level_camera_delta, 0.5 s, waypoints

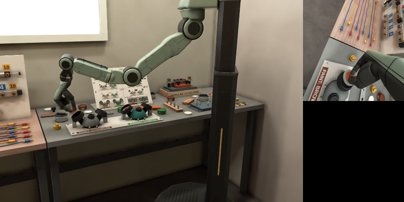R -439 455 1450, 45 87 22, -89 46 1, 0, tips 20 43 149, 22 71 150, 8 53 79, -13 50 70. Base. Camera 568, 0 27 96, 100 0 0

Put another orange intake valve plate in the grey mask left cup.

R503504503500500500500t501505499i501495499m500500500r500500500 B500500500
